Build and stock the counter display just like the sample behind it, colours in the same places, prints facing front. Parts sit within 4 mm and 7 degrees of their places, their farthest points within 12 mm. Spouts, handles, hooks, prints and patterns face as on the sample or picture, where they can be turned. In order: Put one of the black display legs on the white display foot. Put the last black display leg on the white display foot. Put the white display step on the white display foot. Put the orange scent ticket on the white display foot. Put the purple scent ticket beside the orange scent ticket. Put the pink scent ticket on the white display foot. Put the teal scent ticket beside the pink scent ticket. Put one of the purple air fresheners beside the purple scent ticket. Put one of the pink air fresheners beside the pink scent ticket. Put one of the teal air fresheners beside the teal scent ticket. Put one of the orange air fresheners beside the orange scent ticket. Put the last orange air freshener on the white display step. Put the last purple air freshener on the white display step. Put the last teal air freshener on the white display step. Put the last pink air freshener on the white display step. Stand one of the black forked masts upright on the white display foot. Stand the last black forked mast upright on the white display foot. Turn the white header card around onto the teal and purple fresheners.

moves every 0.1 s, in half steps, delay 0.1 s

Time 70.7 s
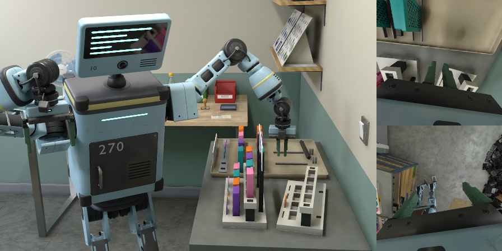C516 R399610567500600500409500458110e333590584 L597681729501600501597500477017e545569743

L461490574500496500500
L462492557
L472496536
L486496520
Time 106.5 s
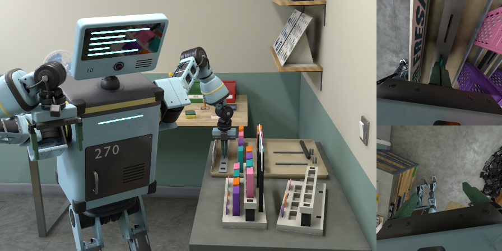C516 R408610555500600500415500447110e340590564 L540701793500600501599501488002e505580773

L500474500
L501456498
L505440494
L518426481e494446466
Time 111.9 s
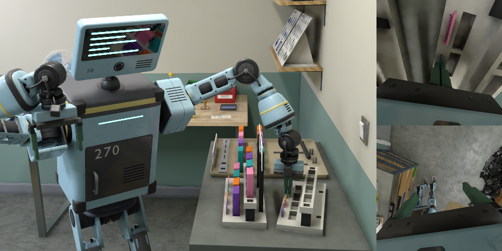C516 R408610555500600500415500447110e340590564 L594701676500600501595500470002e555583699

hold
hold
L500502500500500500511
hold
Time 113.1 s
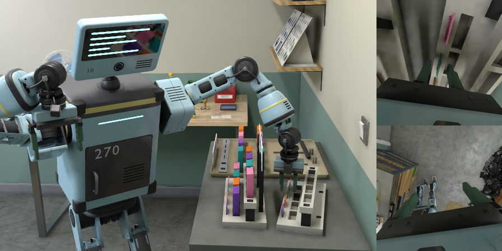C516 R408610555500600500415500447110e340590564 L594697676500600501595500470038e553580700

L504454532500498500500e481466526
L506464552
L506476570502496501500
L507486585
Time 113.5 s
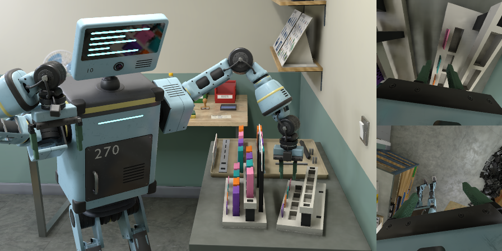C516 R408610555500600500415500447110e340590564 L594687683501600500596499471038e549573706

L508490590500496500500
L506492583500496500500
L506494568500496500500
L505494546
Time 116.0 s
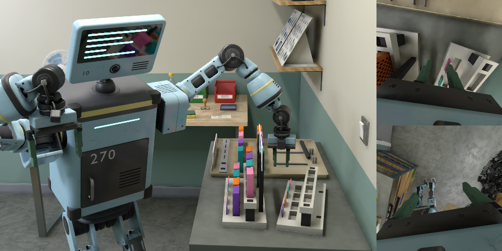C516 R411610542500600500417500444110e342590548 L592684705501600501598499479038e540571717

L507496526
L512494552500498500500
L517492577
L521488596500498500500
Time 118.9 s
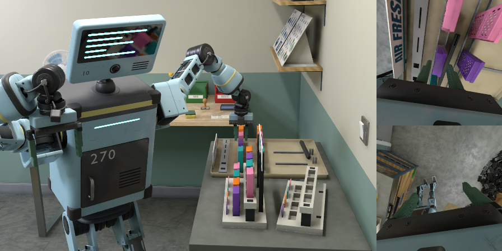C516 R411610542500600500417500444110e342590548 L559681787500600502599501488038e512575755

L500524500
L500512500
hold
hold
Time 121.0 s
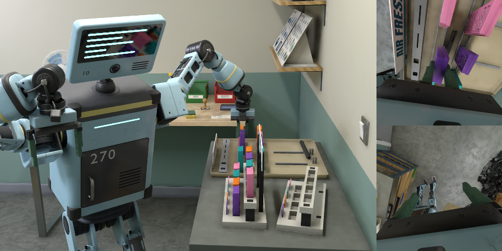C516 R411610542500600500417500444110e342590548 L562674783500600502599501488023e511570752

L543426442500502500500
L544432438500502500500
L550444435500504500500
L555468429
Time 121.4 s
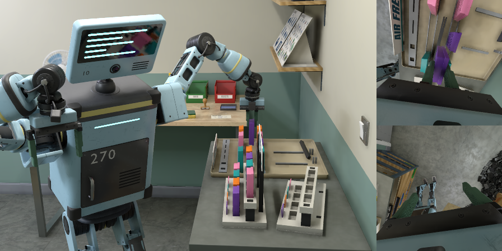C516 R411610542500600500417500444110e342590548 L571658771500600502599501486023e512562743

L560490422498502499500
L564504418498504499500e547506463
L564508415
L562512414500504500500
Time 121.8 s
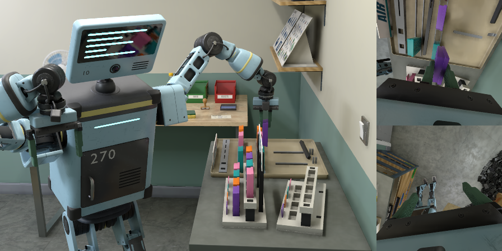C516 R411610542500600500417500444110e342590548 L585657753500600502599501484023e520561735

L558512413
L545512407498504499500
L528512401498504499500
L511512397500504500500e520492449
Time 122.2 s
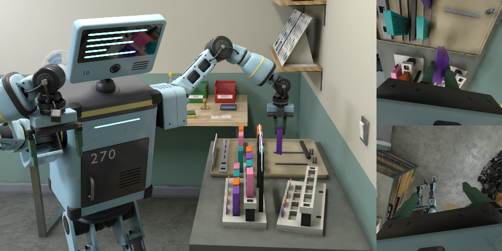C516 R411610542500600500417500444110e342590548 L596659733500600502598500481023e529564727

L498510394500504500500e514486446
L491510393e510486448
L490510394498504499500
L490512394e509498468
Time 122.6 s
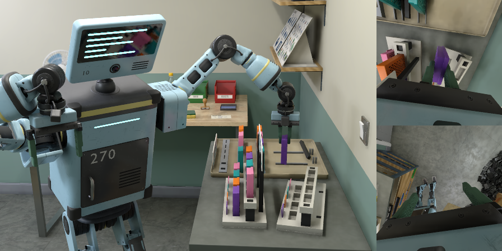C516 R411610542500600500417500444110e342590548 L596662710500600502598500479023e533562716

L490510394499504502500e512508486
L491510396499504502500e515516494
L490510397500504500500e519518490
L490510394498504499500e521520481
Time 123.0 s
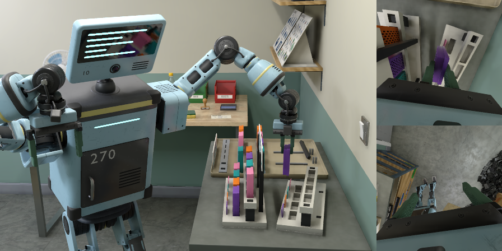C516 R411610542500600500417500444110e342590548 L594665687500600502597501476023e536563711

L491508393e523520470
L490512394500502500500e525524464
L490510394500504500500e527528462
L490512394e524528452
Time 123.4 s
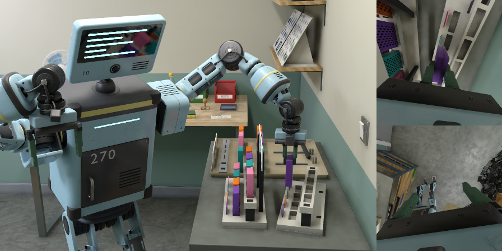C516 R411610542500600500417500444110e342590548 L592666666501600502597500474023e541568704

L491512396497504500500e522528446
L490514406e520530454
L492520423498504499500e522536461
L495536446e518534466
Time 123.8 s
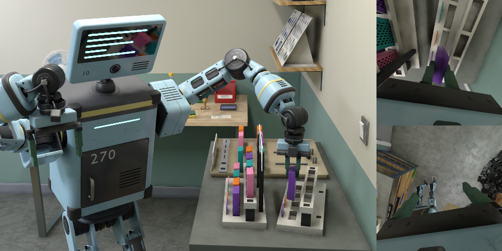C516 R411610542500600500417500444110e342590548 L590670642501600501596500471023e546574693

L497548466
L497544485
L500530494
L500514500
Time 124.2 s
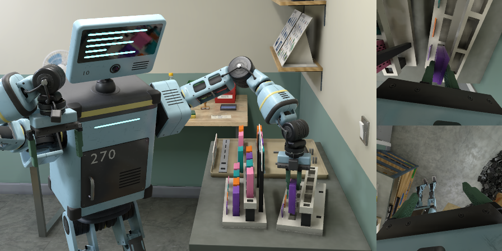C516 R411610542500600500417500444110e342590548 L590678635501600501596499471023e550581686

hold
hold
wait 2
L500502500
L500506500
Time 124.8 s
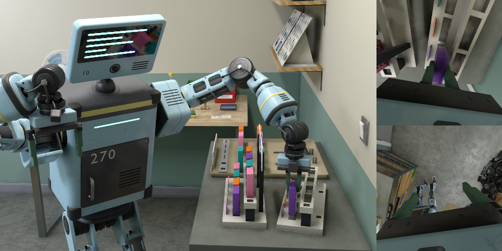C516 R411610542500600500417500444110e342590548 L590680635501600501596499471023e550582686

L502510501
L502510501
L500510500
L500510500
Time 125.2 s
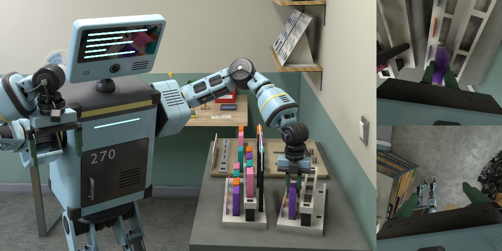C516 R411610542500600500417500444110e342590548 L590682636501600501596499471023e550583685

L500512500
L500510500
L500510500
L500510500
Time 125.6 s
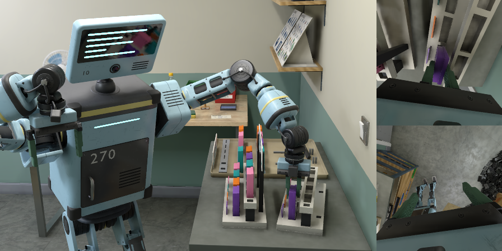C516 R411610542500600500417500444110e342590548 L590685636501600501596499471023e551584684

L500512500
L500510500
L500510500
L500510500
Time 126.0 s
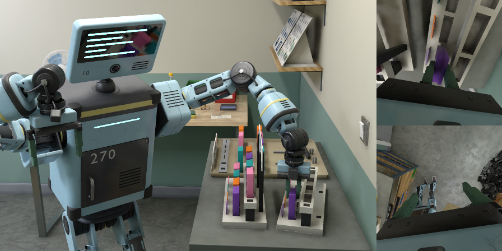C516 R411610542500600500417500444110e342590548 L590687636501600501596499471023e551585684

L500508500
hold
hold
L500502500500500500510
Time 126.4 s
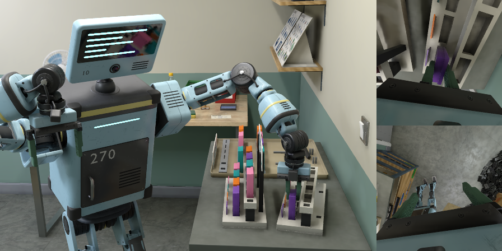C516 R411610542500600500417500444110e342590548 L590688636501600501596499471023e552586683

L500502500500500500508
hold
hold
L500494500
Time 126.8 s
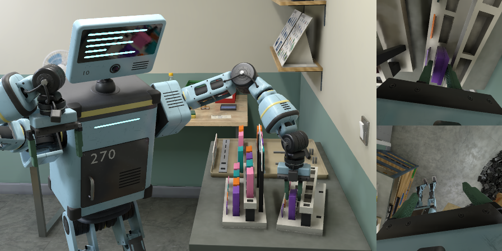C516 R411610542500600500417500444110e342590548 L590689636501600501596499471031e552586683

L500482500
L500466503
L500450503
L501446514
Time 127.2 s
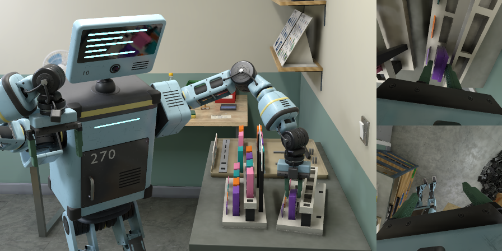C516 R411610542500600500417500444110e342590548 L590686636501600501596499471031e551584685

L502452528500498500500
L505466546499498502507
L507482560499498502500
L504496561502498501500
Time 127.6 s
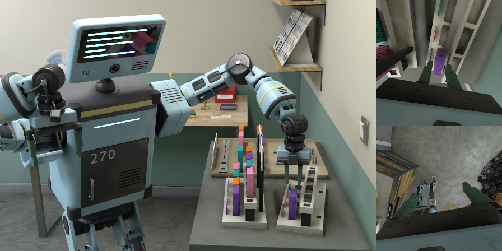C516 R411610542500600500417500444110e342590548 L590674642501600500596499471031e549579693

L504500545
L503500524
hold
hold
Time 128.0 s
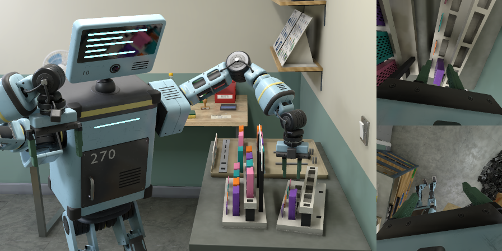C516 R411610542500600500417500444110e342590548 L591674652500600501596500472038e548578701

hold
hold
hold
B497502501
B489508505
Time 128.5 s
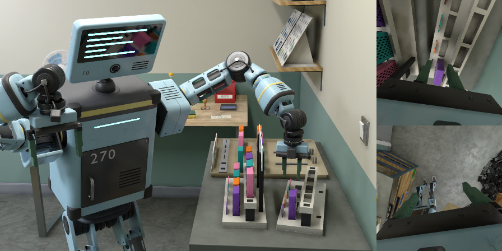C516 R411610542500600500417500444110e342590548 L591674652500600501596500472038e548578701

B478516510
B467523514
B460528517
L499500507 B458529519
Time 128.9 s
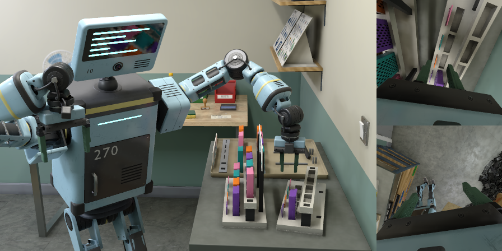C516 R414610551500600500419500441110e346590556 L592674666500600501597500475038e547578715

B460528518
B465525516
B474519512
B485511507
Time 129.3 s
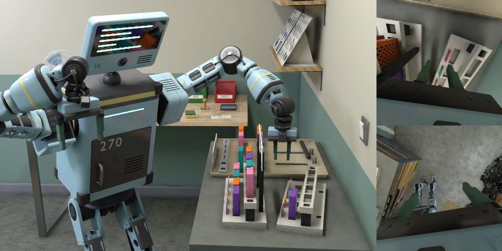C516 R421610576500600500423500437110e352590574 L591674701500600501598500481038e544578743

hold
hold
hold
hold
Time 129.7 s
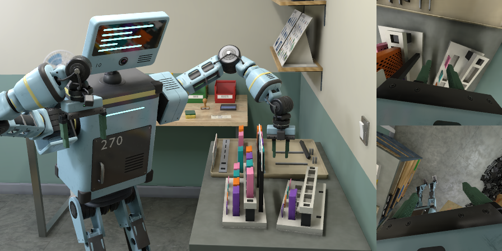C516 R421610578500600500423500436110e353590578 L591674705500600501598500481038e543578750

hold
hold
hold
hold
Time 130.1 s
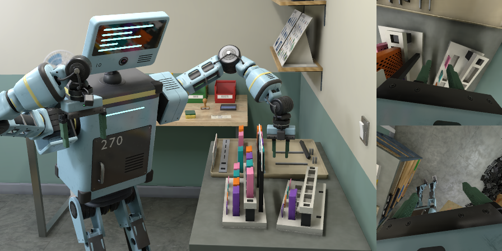C516 R421610579500600500423500436110e353590578 L591674705500600501598500481038e543578749

L502500510
L507500526
L512502552
L518502572500498500500
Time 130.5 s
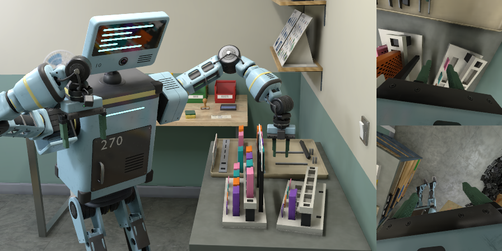C516 R421610578500600500423500436110e353590578 L592674708500600501598500481038e543578751

L522504589
L521504599500498500500
L513504605
L499502607500498500500e472498558
